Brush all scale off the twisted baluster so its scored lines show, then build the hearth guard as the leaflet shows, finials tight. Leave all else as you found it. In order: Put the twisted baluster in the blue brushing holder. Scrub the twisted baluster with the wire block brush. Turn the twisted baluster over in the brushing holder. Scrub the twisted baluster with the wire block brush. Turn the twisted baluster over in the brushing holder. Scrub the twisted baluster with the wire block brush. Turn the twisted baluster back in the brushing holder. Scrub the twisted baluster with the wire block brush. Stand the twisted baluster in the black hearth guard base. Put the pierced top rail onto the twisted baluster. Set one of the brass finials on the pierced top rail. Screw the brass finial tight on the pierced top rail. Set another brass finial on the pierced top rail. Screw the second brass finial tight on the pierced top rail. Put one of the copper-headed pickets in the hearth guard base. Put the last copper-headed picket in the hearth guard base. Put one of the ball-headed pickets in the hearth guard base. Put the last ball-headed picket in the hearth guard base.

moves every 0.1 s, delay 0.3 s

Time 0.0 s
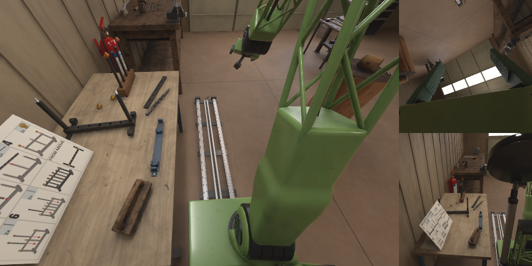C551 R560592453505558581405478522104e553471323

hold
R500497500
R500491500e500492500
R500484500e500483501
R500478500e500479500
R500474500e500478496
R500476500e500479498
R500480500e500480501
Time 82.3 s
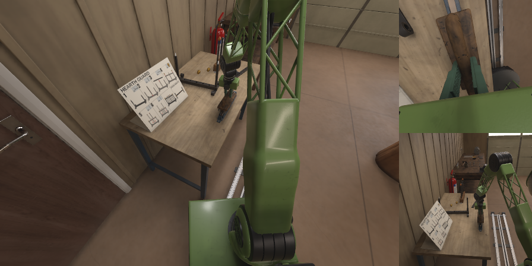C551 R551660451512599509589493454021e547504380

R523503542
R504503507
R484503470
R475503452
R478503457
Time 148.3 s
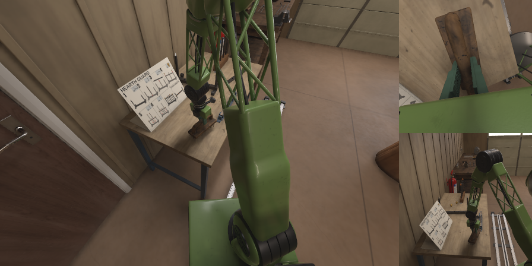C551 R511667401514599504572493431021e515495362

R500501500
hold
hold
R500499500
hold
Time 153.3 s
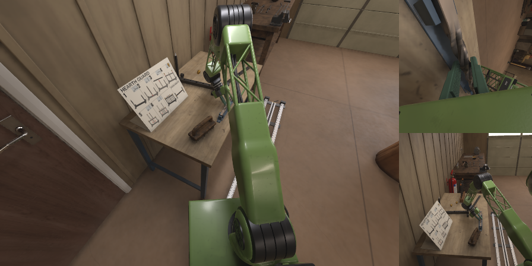C551 R558682455551569450563430467022e534548414

R499496500
R499492500
R499490500
R500493501500500501500
R499496502503500507500
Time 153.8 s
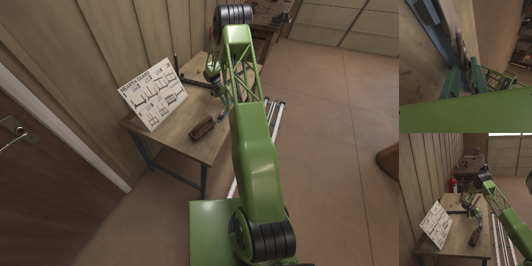C551 R558682454551570450563430467022e534548414

R498498502507500513500
R497499501508500516500
R497501501508500517500
R498500501509500517500
R498499501509500516500
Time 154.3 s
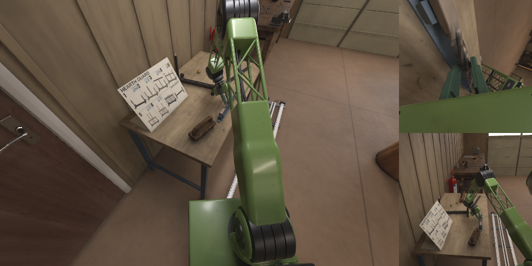C551 R557679455542579455572441463022e537542411

R497499502508500516500
R497499502508500517500
R498498502508501517500
R498499502508501516500
R497499502509500516500
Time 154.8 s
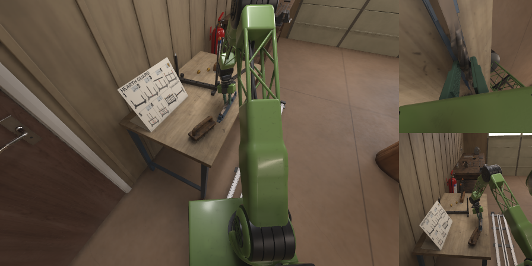C551 R555681456515594469585472456022e547531404

R497497502509500517500
R498497501508500517500
R498499502508500517500
R498498501509500517500
R498497501509500516500
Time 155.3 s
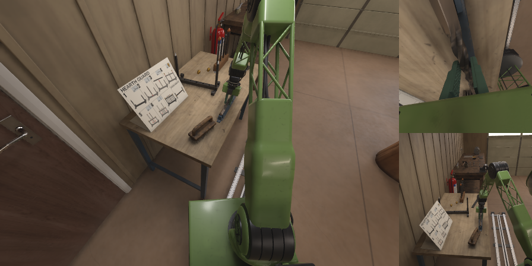C551 R554680457488598483589503454022e558525400

R498497501508500516500
R498498502508500516500
R500498502505501510500
hold
hold
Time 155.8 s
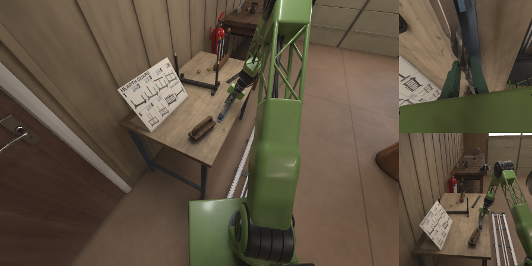C551 R552680457459591498583537457022e570525398

hold
R500501499501500501500
R499502499501500502500
R498501500502500504500
R497500501504500507500
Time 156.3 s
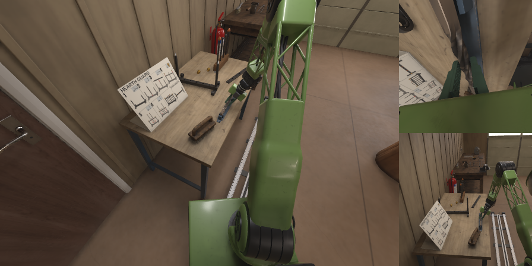C551 R552680458451587502579545458022e573525398

R498501501505500511500
R499501501506500514500
R499501501507500514500
R499501500507500513500
R500501500505500509500
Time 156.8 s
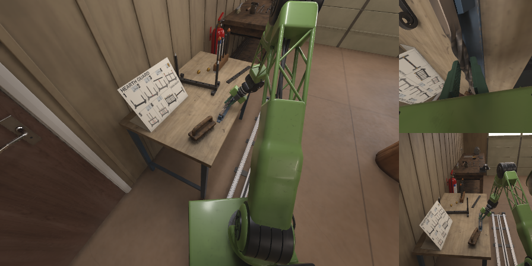C551 R551682458440579508572558462022e577528400

R501500500
hold
hold
R500499500
hold
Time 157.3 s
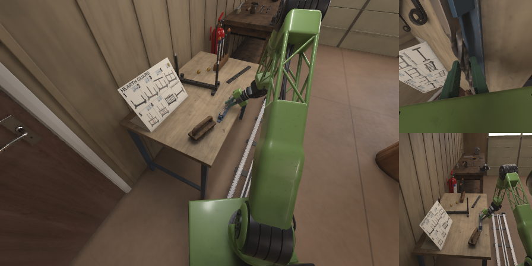C551 R551682458428568514562572468022e585534402

hold
hold
hold
hold
hold
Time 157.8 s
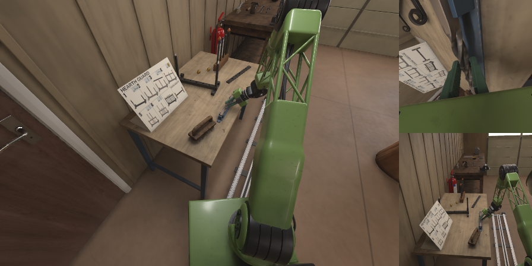C551 R551682458428568514562572468022e585534402

hold
R500500500500500500510
R500500500500500500508
hold
hold
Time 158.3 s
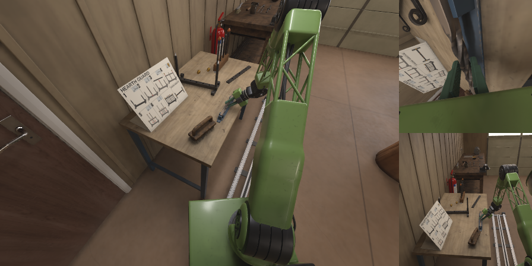C551 R551682458428568514562572468022e585534402

hold
hold
R510487492499501498500
R518473483498502495500
R514464472497504491500
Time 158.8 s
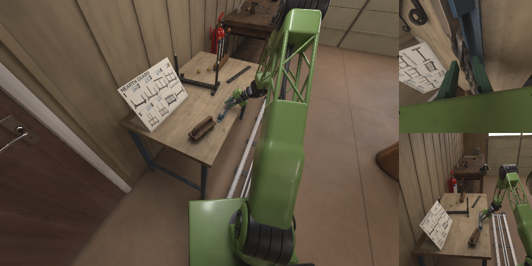C551 R551682458428568514562572468030e585534402

R505467464494505486514
R496467458494505484500
R490470457494505483500
R479478459494506482500
R470485462494507483500
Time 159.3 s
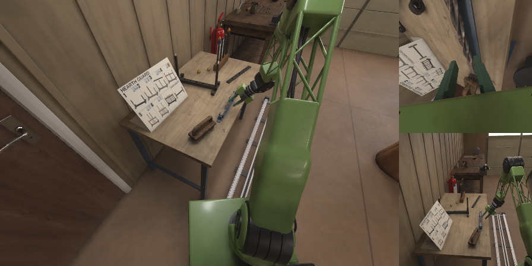C551 R556667444441580514570559459040e582516388

R466492468495506484500
R466496473496505486500
R467498476496505488500
R473498480497504490500
R477498484498503492500
